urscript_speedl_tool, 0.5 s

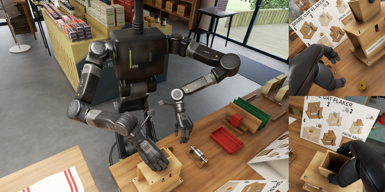R 86 679 453, 37 89 25, 55 0 -84, 50, tips 15 15 124, 21 80 125, 4 80 125, -13 79 122, -27 78 109. L 203 756 625, -5 97 -24, -33 21 92, 46, tips 15 -16 124, 24 -78 125, 6 -77 125, -10 -40 66, -22 -39 60. Base. Camera 884, 2 61 79, 100 -3 0

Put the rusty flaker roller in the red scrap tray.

speedl(in_tool([0.017, 0.000, -0.036, 0.00, 0.00, 0.00]), a=5) # right
rq_move(164) # right
set_thumb([-0.001, 0.003, 0.000]) # right
set_index([-0.002, -0.008, 0.000]) # right
set_middle([0.000, -0.008, 0.000]) # right
set_ring([0.000, 0.000, 0.000]) # right
set_little([0.000, -0.006, 0.000]) # right
speedl(in_tool([-0.011, -0.033, -0.046, 0.18, 0.11, 0.55]), a=5) # left
rq_move(133) # left
set_thumb([0.000, 0.000, 0.000]) # left
set_index([0.000, 0.000, 0.000]) # left
set_middle([0.000, 0.000, 0.000]) # left
set_ring([0.000, 0.000, 0.000]) # left
set_little([0.000, 0.000, 0.000]) # left
set_base([0.000, 0.000, 0.000])
